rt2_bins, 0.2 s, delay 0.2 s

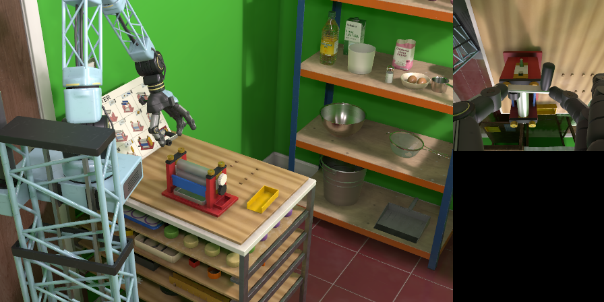R 511 -86 226, -8 -26 -96, 93 -36 2, 66, tips 0 -46 175, 30 108 170, 0 44 178, -30 95 176. Base. Camera -1364 -823 1347, 83 23 -51, 27 -96 0

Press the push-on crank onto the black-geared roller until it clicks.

0 129 130 91 128 128 129 169 128 128 128 128 128 128 128 128 128 128 128 128 128 128 128
